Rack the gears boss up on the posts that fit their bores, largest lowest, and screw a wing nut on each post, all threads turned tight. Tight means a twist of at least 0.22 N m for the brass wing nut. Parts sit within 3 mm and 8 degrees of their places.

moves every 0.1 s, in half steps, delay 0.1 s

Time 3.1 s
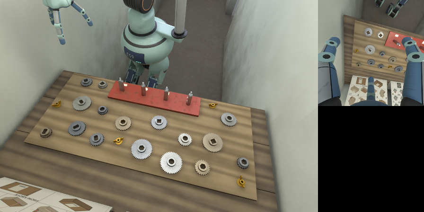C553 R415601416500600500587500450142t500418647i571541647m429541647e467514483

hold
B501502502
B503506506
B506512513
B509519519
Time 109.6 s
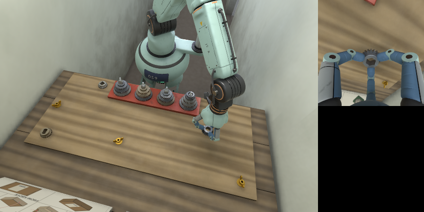C553 R548662347501600499594499467029t500477632i520511632m482511632e517543412

R401472580502510500500
R399472579502510502500
R401474580502508502500
R401474580502508502500
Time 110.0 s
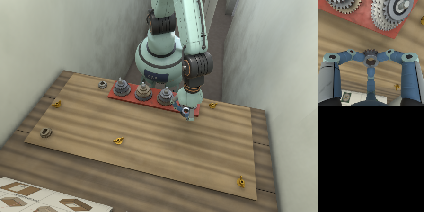C553 R526656364501600499592499460029t500477632i520511632m482511632e506532429

R401474578502508502500
R399478579502508500500
R399484579502508500500
R401488578502508502500
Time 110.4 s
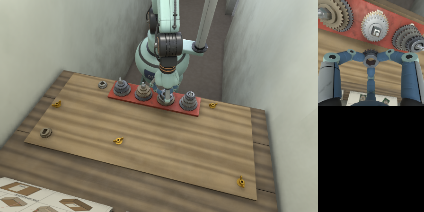C553 R505651382501600499589498455029t500477632i520511632m482511632e501526447

R410494573502506502500
R430500555502504502500
R452504537
R474502517
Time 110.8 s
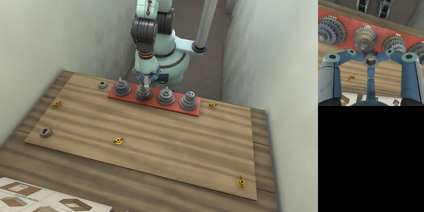C553 R487650396501600499587498452029t500477632i520511632m482511632e503525456

hold
hold
hold
R498512498502502502500
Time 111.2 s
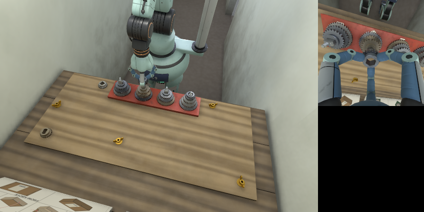C553 R485651397501600499588499452029t500477632i520511632m482511632e503525456

R498524498502504502500
R500530498
R500530500
R500528502
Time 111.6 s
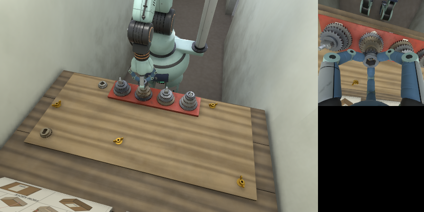C553 R485656397500600500587501450029t500477632i520511632m482511632e501526450

R500526500
R500516500
Rt500514491i479490485m519488486
hold
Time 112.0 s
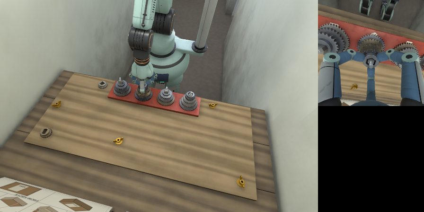C553 R485660397500600500587501450029t500477632i520511632m482511632e500526447

hold
Rt500511494i483492490m515491490
R500500498t500504498i494497497m506497497
R500498498t500499500i501500500m499500500
R500492500t500497500i503501500m497502500
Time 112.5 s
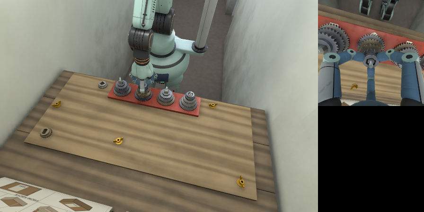C553 R485660397500600500587500450030t500476632i521511632m481511632e500526447

R498474500t500495500i504502500m496502500
R492454497500502498500t500492500i506504500m492505500
R477448487500506498500t500495500i505504500m494504500
R454456477500508500500i503503500
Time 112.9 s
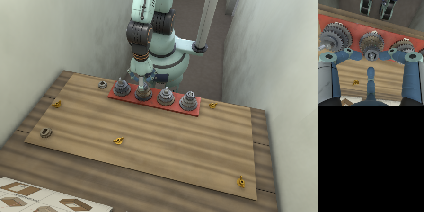C553 R483652396500600500586500448045t500469632i526514633m474515632e502525453

R426478462500514500500
R403498449500522500500
R392512442500528502500t500501501
R390518442500530502500
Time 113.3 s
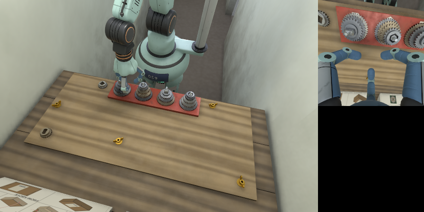C553 R461650384501600500575499434046t500469632i527516633m473516632e497528442

R390522444500532502500
R390522444500534502500
R390522442500534502500
R390522442500536502500
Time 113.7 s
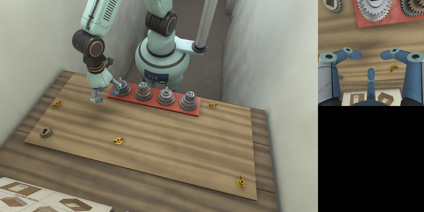C553 R440654374501600500559500420046t500469633i527516633m473516632e483536427

R390522442500536502500
R392522442500534502500
R392522442498534502500
R390520442498534502500
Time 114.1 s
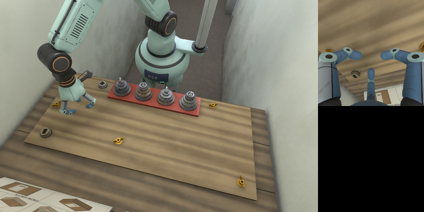C553 R416659362501600500536500407046t500469633i527516633m473516632e468549415

R390520442500530502500
R390522442500528502500
R399526447498524502500
R412530454498520502500
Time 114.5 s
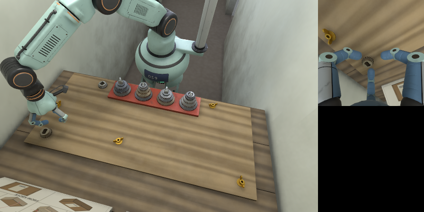C553 R393664350501600501516500401046t500469633i527516633m473516632e452569406

R441536467498512502500
R470540483500506502500
R491524493
R498508498
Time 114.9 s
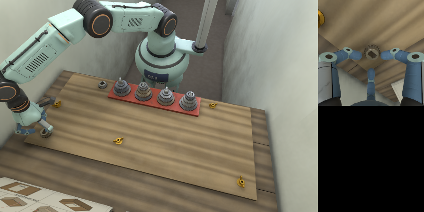C553 R385671346500600501510500401046t500469633i527516633m473516632e446583403

hold
hold
R500516496
R500530496t500503500i496498500m504497500
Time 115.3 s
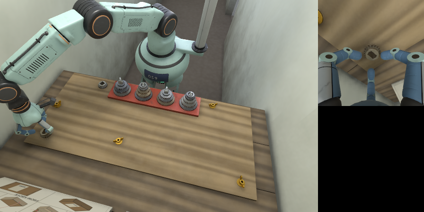C553 R385672346500600500510500401046t500469633i527516633m473516632e446583403

R500536496
R500530498t500504500i496498500
R500520500t500506500i496497500m504498500
Ri496497500m504498500
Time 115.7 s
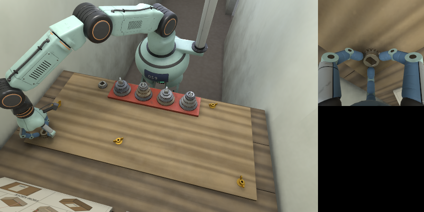C553 R385678345500600500510500401037t500474633i523513632m477513632e445587402

R500500500t500504500i496498500m502499500
Rt500501498i497498498m504498498
Rt500507495i489494493m512493492
Rt500512492i482490487m519489486
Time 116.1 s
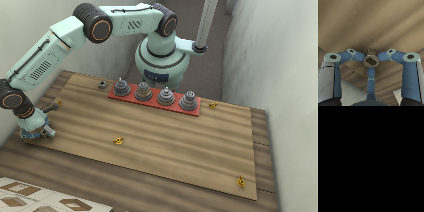C553 R385678345500600500510500401030t500477631i520511631m481511631e445587402

Rt500510495i486492491m514492491
Rt500508496i488493493m512493493
hold
hold
R509480507500496500500
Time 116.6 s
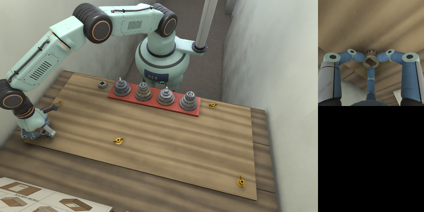C553 R385678345500600500511500401029t500477632i520511631m481511631e445587402

R522460519500492500500
R546456537500480500500t500509495i487493492m513492492
R570460558500468500500
R587464570500458500500t500511494i485491490m515491490
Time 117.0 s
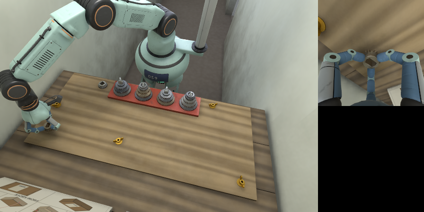C553 R394670352500600500524500403029t500477631i520511631m481511631e453569406

R592466575500452500500t500512492i483490488m516490488
R592468575502446498500t500513492i482490487m517489487
R592466575502442498500
R591468572502442498500
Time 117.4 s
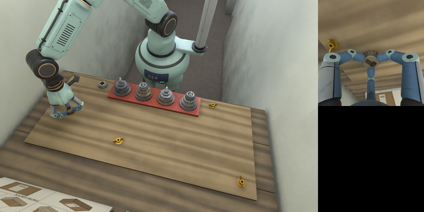C553 R414662368499600499560500420029t500477631i520511631m481511631e467548417

R591468572502440500500
R591468572502440500500
R591468572502440498500
R591468572502444498500
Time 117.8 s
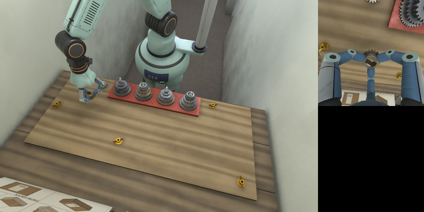C553 R435655386499600499591500458029t500477631i520511631m481511631e482535430

R591470572502446498500
R591476572502450498500
R585484568502458498500
R567496554502470498500
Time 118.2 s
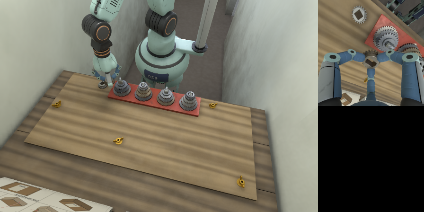C553 R454650401499600499600501490029t500477631i520511631m481511631e497527446

R542504535502480498500
R520504516
R506502505
hold
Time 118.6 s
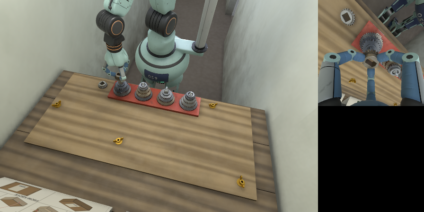C553 R458651404500600500600500497029t500477631i520511631m481511631e500526450

Ri483489487
R500500498
R500512498
R498524498
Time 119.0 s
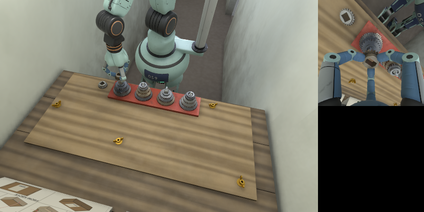C553 R458652404500600500600500496029t500477631i520511631m481511631e500526449

R498528500
R500528500
R502528500
R500526500
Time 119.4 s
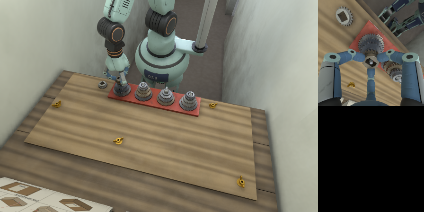C553 R458658404500600500600500496029t500477631i520511631m481511631e496527444

R500516500
hold
hold
Rt500507497i491494495m509494495
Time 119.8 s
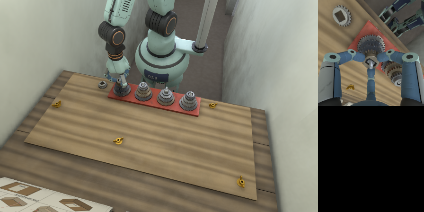C553 R458660404500600500600500496029t500477631i520511631m481511631e495528443

R500500500t500500499i499500500m501500500
R500498500t500498500i502501500m498501500
R500492500t500496500i503502500m497502500
R496470500t500493501i506503500m494503500
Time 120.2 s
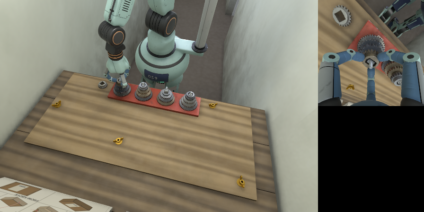C553 R458660404500600500600500496034t500475632i522512631m479512632e495528443

R490450503500504500500t500493501i506504501m494503501
R470448513500516500500t500496501i504503501m496502501
R447460520500530500500
R423494528500548500500
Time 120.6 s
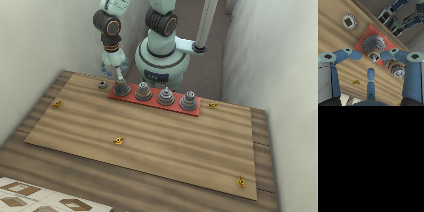C553 R452650406500600500599500485045t500469633i527516632m474515632e499526449

R408530532500562500500
R412564531500556500500
R429586524502542500500
R456582515502524502500
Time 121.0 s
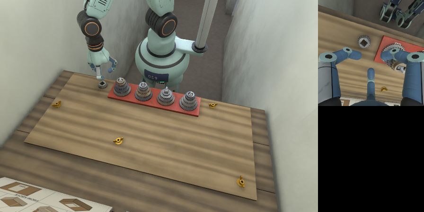C553 R434661413501600500585499448045t500469633i527516632m474515632e484531439

R481564508500510502500
R496534504500504502500
R500512502
hold
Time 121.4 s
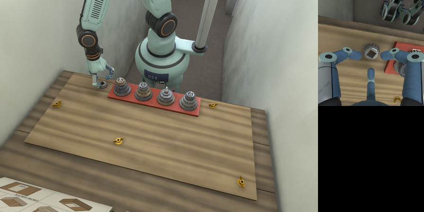C553 R431670414500600500583500444045t500469633i527516632m474515632e477535435

hold
R500514500
R498528500t500504500i496498500m504498500
R498534500
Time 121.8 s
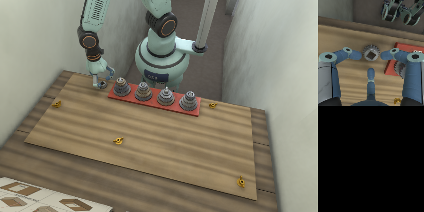C553 R431673414500600500583500444044t500470633i526515632m474515632e474536433

R500530500t500504500i496497500m504498500
R502518500t500505500i496497500m504498500
Ri496497500m504498500
Rt500504500i500500501m504498500
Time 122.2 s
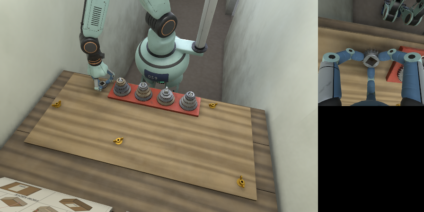C553 R431677414500600500583500444033t500476633i522512633m479512632e472538431

Rt500498500i501501500m504497500
Rt500501499i495497498m504498498
Rt500507495i487492492m511493493
Rt500512493i483490489m513492490
Rt500511494i485491490
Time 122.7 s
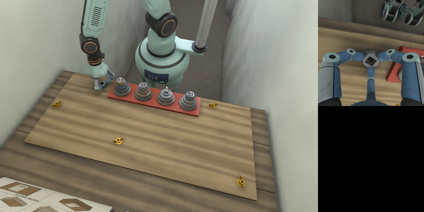C553 R431677414500600500583500444029t500476632i520511632m482510631e472538431

R500496500m512494492
R502478500i486491491
R506452499500498500500
R519424496
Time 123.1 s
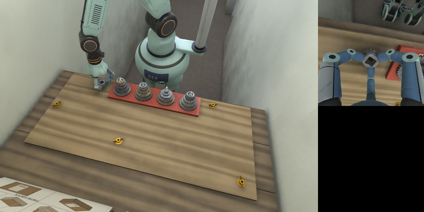C553 R432670414500600500583500444029t500476632i520512632m482510631e475535434

R535404492500496500500t500511494i485490490m513493492
R560404484500492500500t500513493i483489488m515492490
R579416478500488500500t500514492i481488486m516491488
R598440473500484498500t500515491m517490487
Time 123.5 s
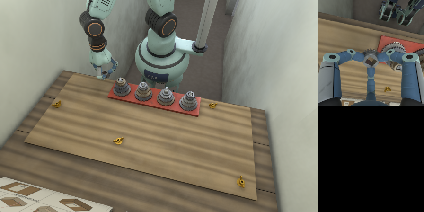C553 R444652410499600500586501449029t500476632i520511632m482510631e495527446

R610466470500482498500i481487485
R616488469500478498500
R620498467500476498500
R620500467500476498500
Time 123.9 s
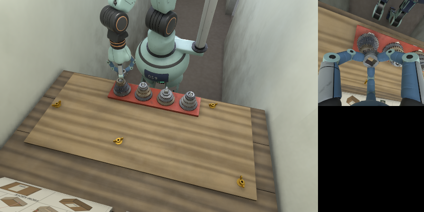C553 R471648402499600500594501465029t500476632i520511632m483510631e505525456

R620500467500476496500
R622500467498476496500
R618500467498478498500
R616502469500480498500
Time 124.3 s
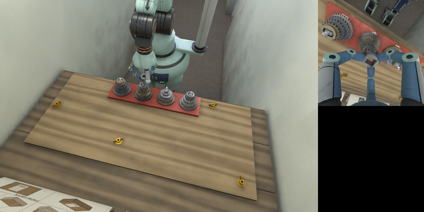C553 R494648396498600500598501479029t500476632i520511632m483510631e502524460

R606504469500484496500
R581510477498488496500
R554516484
R529512493500496498500
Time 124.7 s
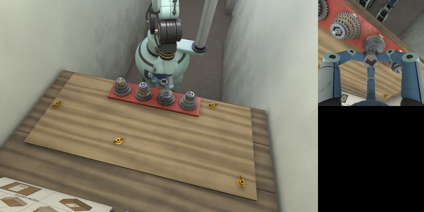C553 R511650391499600500599501488029t500476632i520511632m483510631e501525453

R510506497500498498500
hold
hold
R498512498500502498500
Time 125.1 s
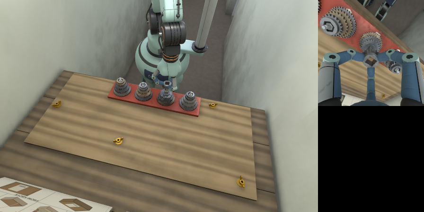C553 R513650391500600500599500488029t500476632i520511632m483510631e501525452

R498524498
R500530498500502500500
R500530498
R500530500i481486485m516490488
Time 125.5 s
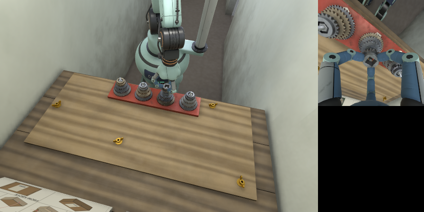C553 R513657390500600500599500487029t500476632i520511632m483510631e502526446

R500528500
R500516500
hold
R500502500
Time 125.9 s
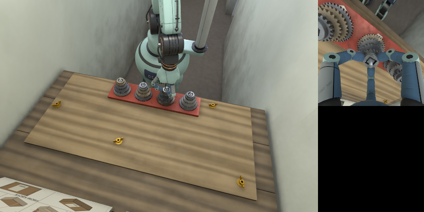C553 R513660390500600500599500487029t500476632i520511632m483510631e502527443

hold
Rt500512494i485489490m513492492
Rt500504498i494496497m505497498
R500500500t500499500i501500500m499500500
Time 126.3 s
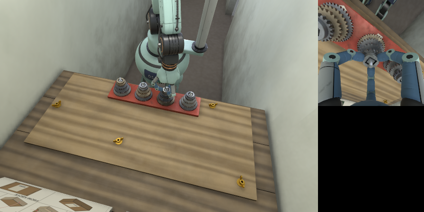C553 R513660390500600500599500487029t500476632i520511632m482510632e502527443

R500498500t500497500i503501500m497502500
R500494500t500495500i504502500m496503500
R502472500t500493500i506504500m492505500
R508452501t500495500i504503500
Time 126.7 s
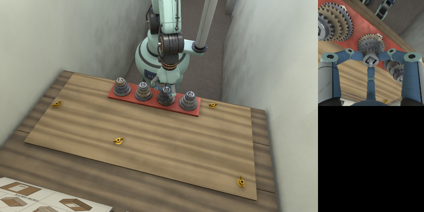C553 R513658390500600500599500487039t500471632i524513632m478513632e502527445

R526446499500504500500t500498500
R553452494500506500500
R586470487500510500500
R614488484502514500500
